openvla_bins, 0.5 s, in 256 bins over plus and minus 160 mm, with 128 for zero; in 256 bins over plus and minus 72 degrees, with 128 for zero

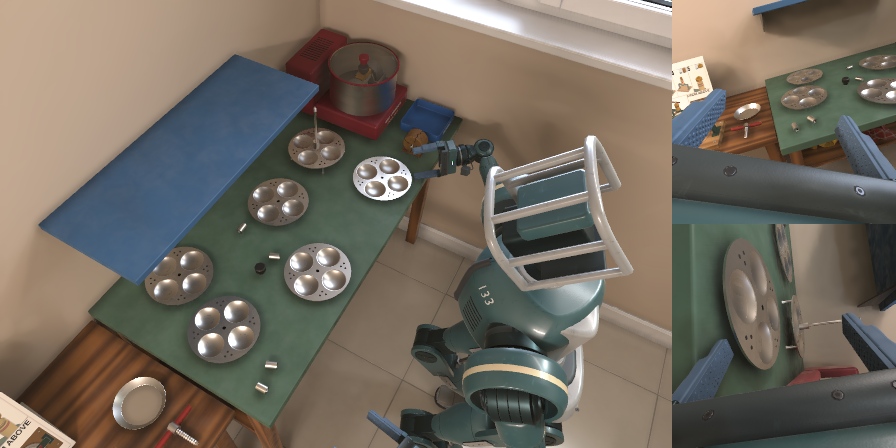R 258 -191 1604, -98 18 6, -16 -57 -80, 110. L 38 397 947, -77 -47 44, 60 -28 75, 110. Base. Camera 1242, 0 -60 -80

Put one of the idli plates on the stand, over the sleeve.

96 131 127 128 128 128 254 128 128 128 128 128 128 255 128 128 128
